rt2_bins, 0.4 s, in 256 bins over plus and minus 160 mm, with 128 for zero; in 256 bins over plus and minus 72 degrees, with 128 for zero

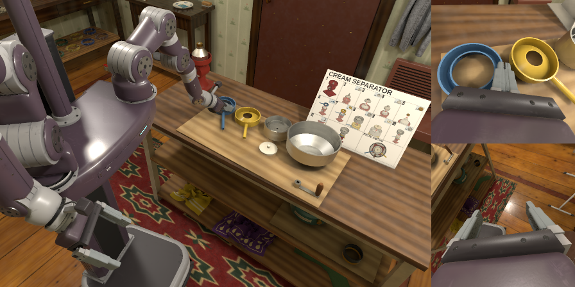R 267 -252 309, 64 24 -73, 35 -94 0, 94. L 222 665 51, 51 63 -58, 78 -63 0, 2. Base. Camera 591 -501 933, -26 69 -68, 93 36 1

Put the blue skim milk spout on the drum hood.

0 128 128 128 128 128 128 0 127 130 146 128 128 128 255 128 128 128
